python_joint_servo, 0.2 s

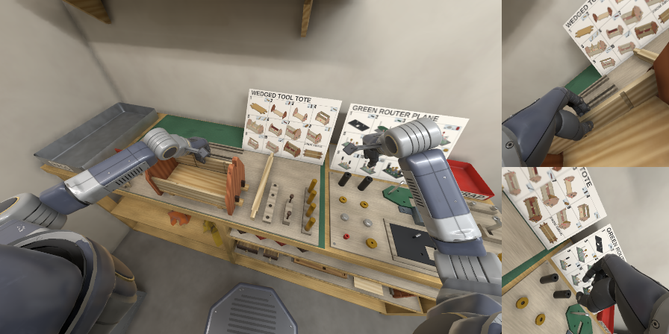R joints 50 60 -57 101 27 -93 13, 559 -322 212, 8 -34 -94, 100 4 7, 11, tips 15 29 124, 15 66 125, 7 43 74, -10 40 66, -21 39 59. L joints 67 73 -90 100 52 -54 31, 554 271 128, 12 -1 -99, -98 14 -12, 5, tips 15 -37 124, 24 -57 125, 7 -57 125, -10 -43 56, -22 -42 51. Torso joints 625. Base. Head 9 49. Camera 112 12 624, 65 10 -75, 15 -99 0
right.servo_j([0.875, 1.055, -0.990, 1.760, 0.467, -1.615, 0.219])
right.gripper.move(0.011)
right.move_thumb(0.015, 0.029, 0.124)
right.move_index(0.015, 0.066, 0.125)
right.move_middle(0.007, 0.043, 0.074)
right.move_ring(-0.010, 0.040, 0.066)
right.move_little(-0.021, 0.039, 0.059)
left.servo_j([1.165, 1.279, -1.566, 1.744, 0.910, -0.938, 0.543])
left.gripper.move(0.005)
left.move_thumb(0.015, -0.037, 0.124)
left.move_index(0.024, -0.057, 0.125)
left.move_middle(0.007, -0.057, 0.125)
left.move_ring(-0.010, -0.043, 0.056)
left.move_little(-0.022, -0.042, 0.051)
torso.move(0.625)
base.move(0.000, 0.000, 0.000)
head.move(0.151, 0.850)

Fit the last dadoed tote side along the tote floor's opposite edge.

right.move_thumb(0.015, 0.028, 0.124)
right.move_index(0.014, 0.066, 0.125)
left.servo_j([1.168, 1.242, -1.597, 1.727, 0.871, -0.908, 0.542])
left.gripper.move(0.000)
left.move_thumb(0.016, -0.055, 0.117)
left.move_index(0.022, -0.048, 0.122)
left.move_middle(0.006, -0.049, 0.121)
left.move_little(-0.021, -0.042, 0.051)
